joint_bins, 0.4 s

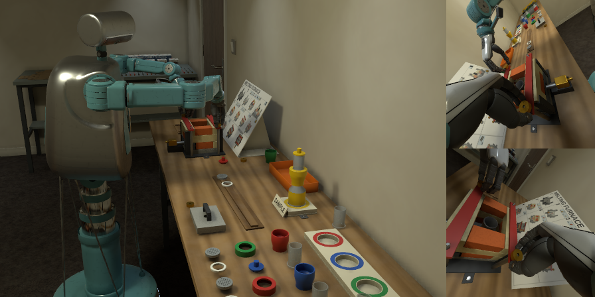R joints 96 6 -92 75 81 -50 12, 535 107 146, 0 0 -100, 50 87 0, 27, tips 15 26 124, 21 68 125, 4 68 125. L joints 83 83 -80 118 104 -54 -31, 417 302 145, 0 0 -100, -51 86 0, 27, tips 15 -26 124, 21 -68 125, 4 -67 125. Torso joints 291. Base. Camera 135 -1804 699, 20 92 -32, 98 -22 -1

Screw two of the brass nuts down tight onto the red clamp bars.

128 128 128 128 128 128 128 62 128 131 128 128 126 128 128 126 128 128 128 128 128 128 128 129 64 128 126 128 127 130 128 128 129 128 128 128 128 128
